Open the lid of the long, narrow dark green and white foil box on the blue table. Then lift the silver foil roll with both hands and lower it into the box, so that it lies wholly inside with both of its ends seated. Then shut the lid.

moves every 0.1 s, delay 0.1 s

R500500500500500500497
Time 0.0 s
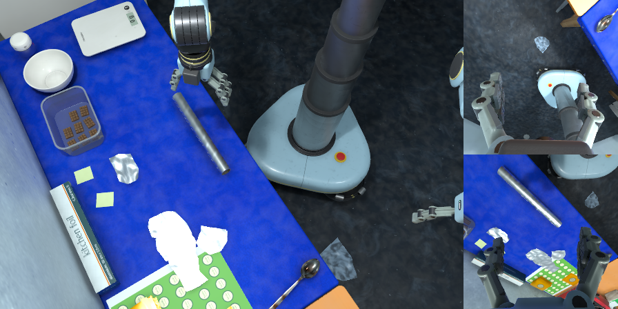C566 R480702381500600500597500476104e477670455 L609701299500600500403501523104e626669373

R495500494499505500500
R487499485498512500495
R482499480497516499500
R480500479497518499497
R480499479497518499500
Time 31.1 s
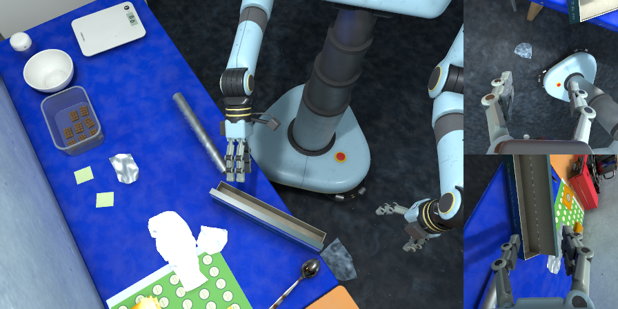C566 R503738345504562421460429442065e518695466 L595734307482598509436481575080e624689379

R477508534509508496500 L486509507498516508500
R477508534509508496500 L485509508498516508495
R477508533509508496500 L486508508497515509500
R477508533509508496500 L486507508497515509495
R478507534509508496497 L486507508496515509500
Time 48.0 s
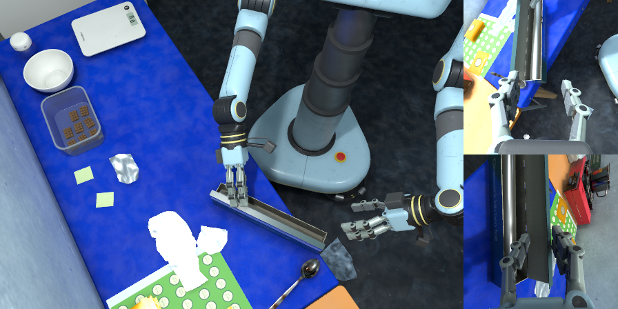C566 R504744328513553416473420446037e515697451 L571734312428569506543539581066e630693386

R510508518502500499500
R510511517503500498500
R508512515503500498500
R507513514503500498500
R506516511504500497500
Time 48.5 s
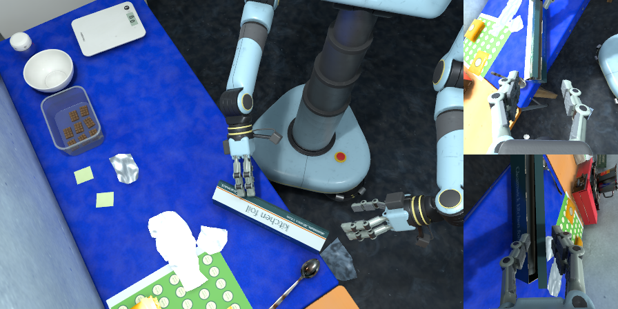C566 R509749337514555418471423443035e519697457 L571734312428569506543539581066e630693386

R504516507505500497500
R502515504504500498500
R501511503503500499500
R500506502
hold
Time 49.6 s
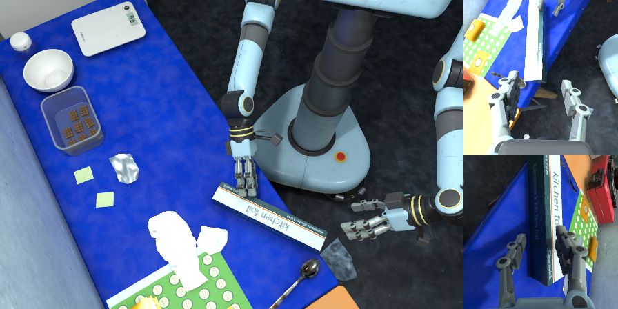C566 R510755339516561423468429437055e520697457 L571734312428569506543539581066e630693386

R501496492513503499500
R500498491515503499500
R500499491515503498500
R501499491515504498500
R501499491515504499500
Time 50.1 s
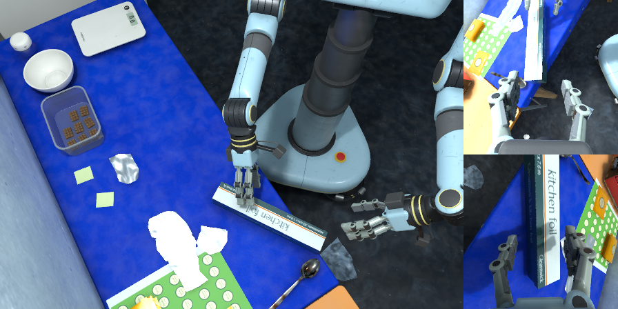C566 R511753335514578439462447424073e521698447 L571734312428569506543539581066e630693386

R501498491515504499500
R501498491515503499500
R501498494509502499500
hold
R500500501
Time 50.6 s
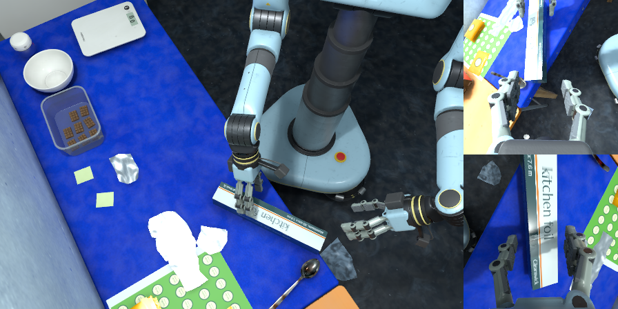C566 R511752330512589456457465417073e522697432 L571734312428569506543539581066e630693386

hold
R500501500
R501507496501500500500
R501512493
R502514492
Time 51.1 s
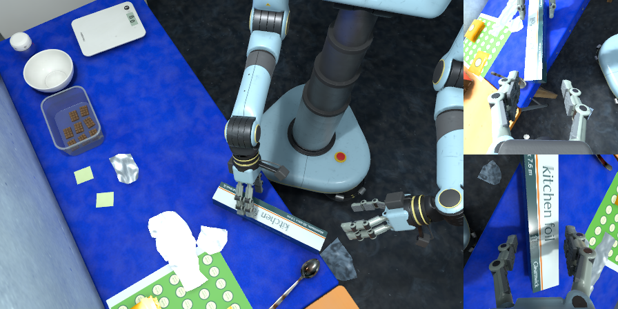C566 R512754329513589457457466416073e522697431 L571734312428569506543539581066e630693386

R502512494
R501506496
R500502499
hold
hold
R500500501500499500473
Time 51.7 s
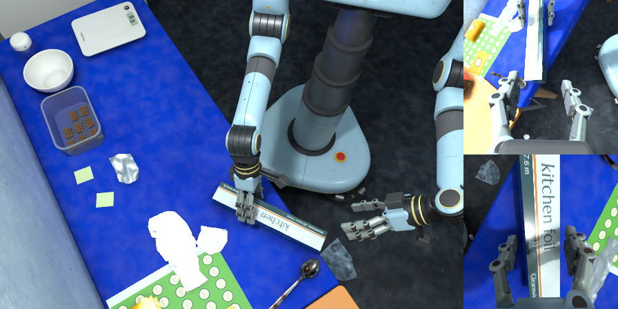C566 R512759327512589457457466416073e522696428 L571734312428569506543539581066e630693386

hold
hold
R500499500
hold
hold
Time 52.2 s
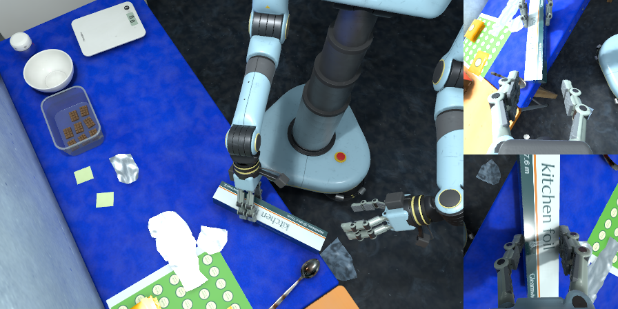C566 R512759327513589457457466416056e522696428 L571734312428569506543539581066e630693386

hold
hold
R500489500
R499478500
R495470500
R489468501500501500500
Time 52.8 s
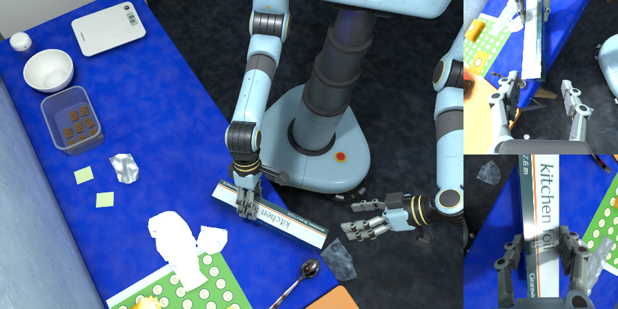C566 R512753327513590457458466416055e522696428 L571734312428569506543539581066e630693386

R477474502500503500500
R467485502500506500500
R461493503500506500500
R459496503500506500500
R458497503500506500500
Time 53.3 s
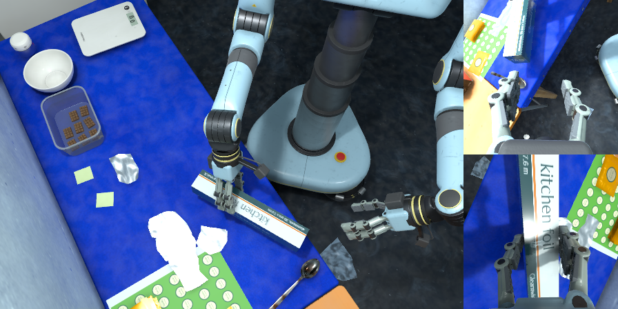C566 R496744328509590457451466419055e512696430 L571734312428569506543539581066e630693386

R458497503500506500500
R459497503499506500500
R459497503499506500500
R459497504500506500500
R459498503500506501500
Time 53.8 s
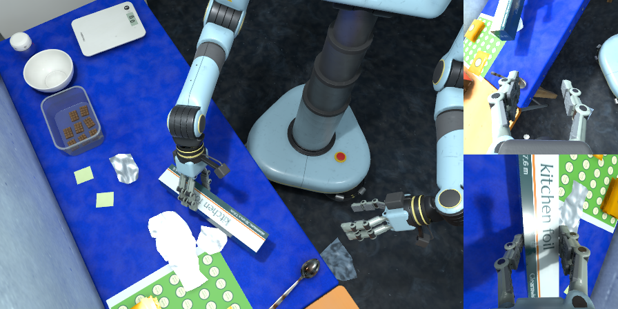C566 R474743330505589456442466426055e494693432 L571734312428569506543539581066e630693386

R461498503500506501500
R463497503500506500500
R467497503500505500500
R472497502499504500500
R484498501
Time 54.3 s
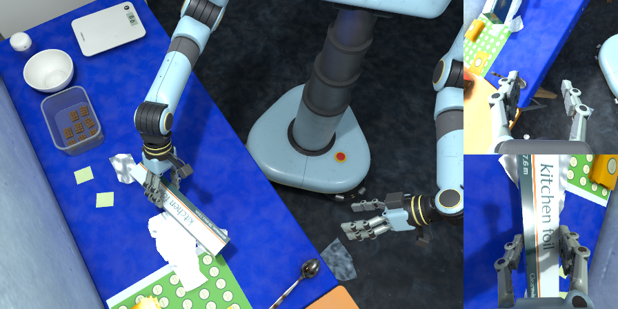C566 R454742331500590456435466432055e480688432 L571734312428569506543539581066e630693386

R494499501
hold
hold
R501499501500500500500
L500499500
Re498504500 Le500505499
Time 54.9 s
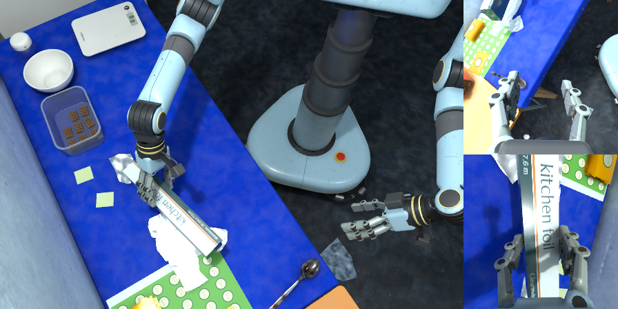C566 R451741332499589455434466433055e478687432 L571734312428569506543539581066e630693386

Re497508501 Le501509499
Re495510501 L500499500e501513499
R500498500e494511501 Le501514499
Re493513501 Le501517498
Re492515501 Le501519498
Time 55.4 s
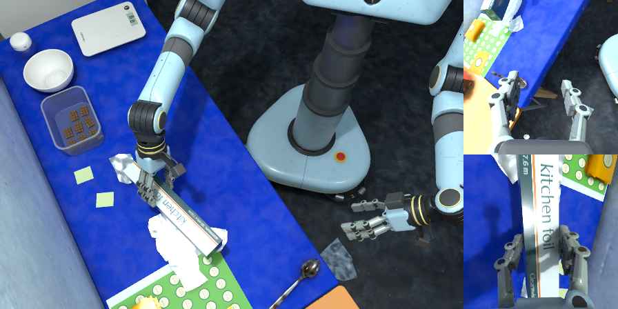C566 R451741332499589455434466433055e476691433 L571734312428569506543539581066e630698386

Re491516501 L500499500e501520497
Re491516501 Le501520496
Re490515500 L500499500500501501500e500520495
Re490515500 Le500520495
Re490515500 Le500520495
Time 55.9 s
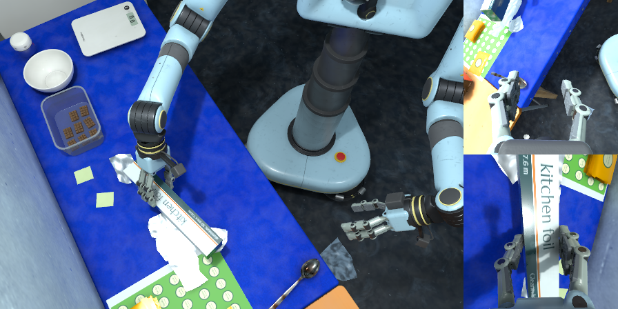C566 R452741332499589455434466433055e472699433 L571734312427569506544539581066e630708385

R500499500e490515499 Le499520495
Re491513499 Le499518495
R500500501e492511499 Le499515495
Re493509499 L500500500e499512495
Re495507499 Le500509496
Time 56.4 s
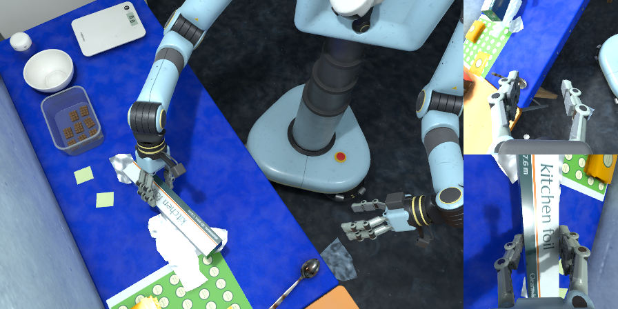C566 R451741332499589455435466433055e467707433 L571734312427569506544539581066e630718382

R500500500
hold
hold
hold
R490501498500502500500
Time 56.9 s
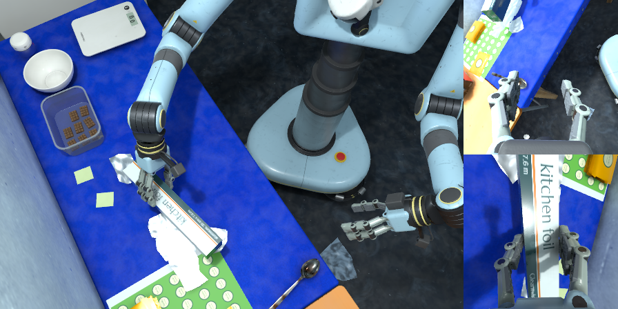C566 R451741332499589455435466433055e466708433 L571734312427568506544539581066e630720381

R478502495500503500500
R469503493500504500500
R465504493500505500500
R462503492499506500500
R459503492499506500500
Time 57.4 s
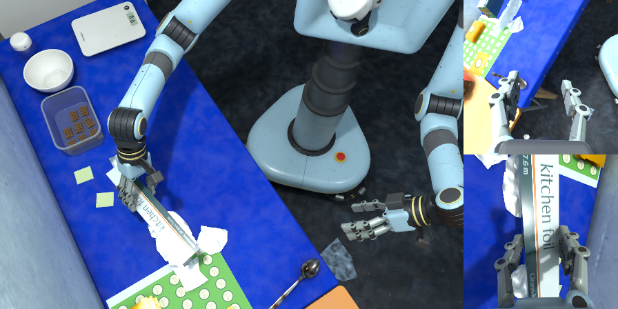C566 R437743328497590456430466437055e463705429 L571734312427568506544539581066e630720381

R458503492500506501500
R458504491500506501500
R459504491499506501500
R460504491499506501500
R463504492500506501500
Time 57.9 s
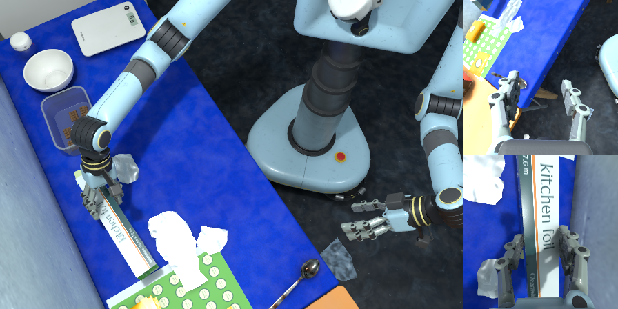C566 R415746324492590456424466445055e459699419 L571734312427568506544539581066e630721382

R468505492500505501500
R474510493500504501500
R478515494500503501500
R486519495
R493519496e503496485
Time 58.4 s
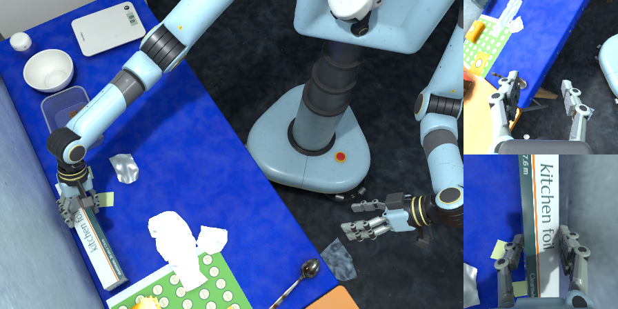C566 R400752320489590457420467450055e458691405 L571734312427568506544539581066e630721382

R497516498e503500491
R499512500e502500495
Re502499498
R501501500
hold
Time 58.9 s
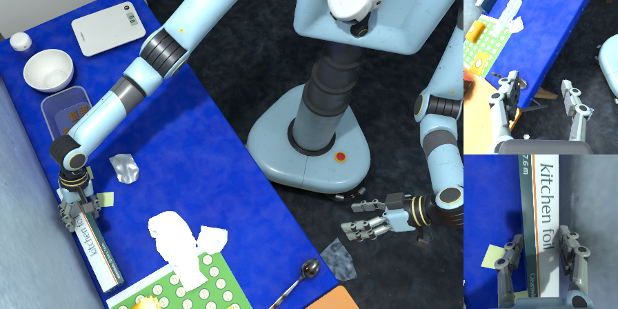C566 R398758319488589457420466451055e459689400 L571734312427568506544539581066e630721381

hold
R501501501500500500516
hold
hold
R500499500
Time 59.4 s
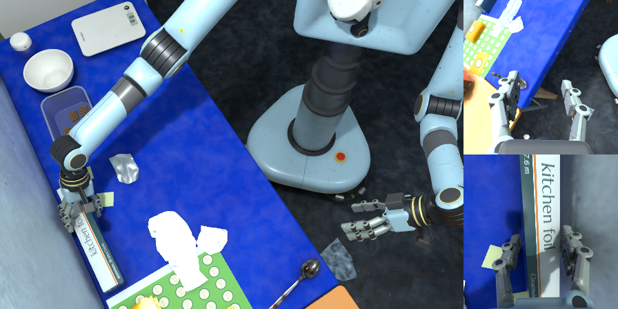C566 R399759319489589457420466451069e459690400 L571734312427568506544539581066e630721381

R500498500
R501492503
R501484507
R503479510
R505477512500500500505
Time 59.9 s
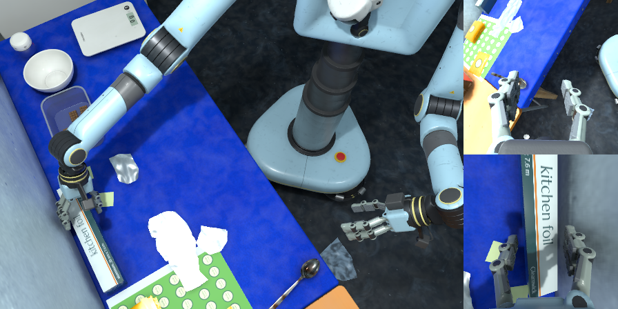C566 R399754321488589457420466451071e458691404 L571734312427568506544539581066e630721381

R508476513
R510475515500500500506
R511475515
R510478513
R506486508
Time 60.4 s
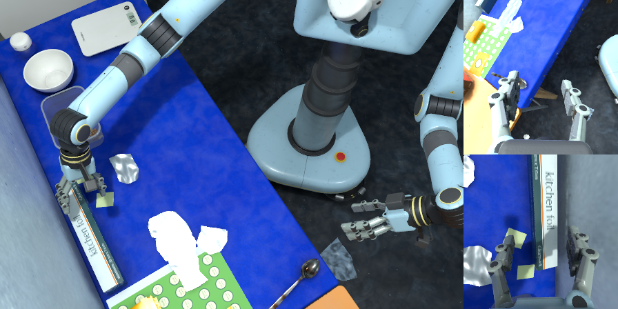C566 R404741328487589457420465451080e454695418 L571734312427568506544539581066e630721381

hold
hold
hold
hold
hold
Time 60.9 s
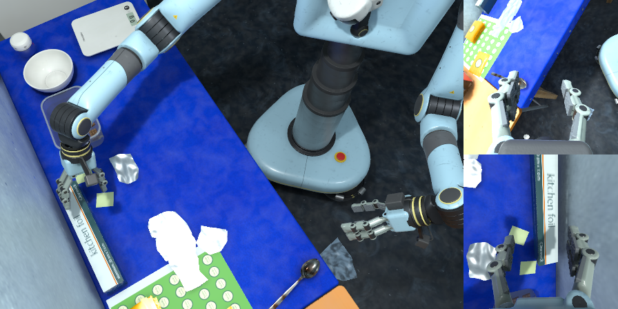C566 R405739329488589457420466451080e453694422 L571734312427568506544539581066e630721381

hold
hold
hold
hold
hold
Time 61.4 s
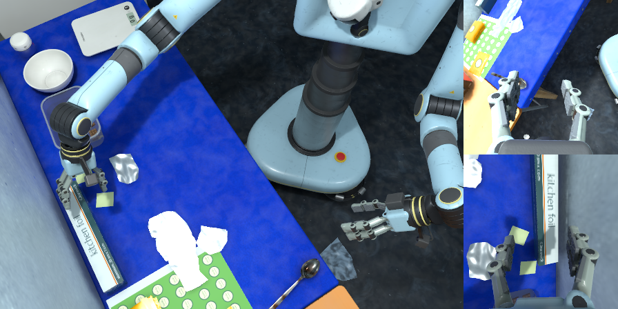C566 R405739329488589457420466451080e453694422 L571734312427568506544539581066e630721381

done
